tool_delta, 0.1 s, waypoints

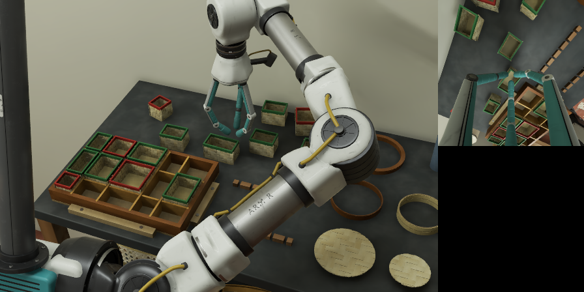R -1 841 1011, 1 100 1, -33 1 -94, 15, tips 0 -14 199, 12 7 199, -12 7 199. Base. Camera 920, -3 66 75, 100 4 0

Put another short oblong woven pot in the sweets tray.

R543392506504500498501t500501499i500500500m501500500 B500500500
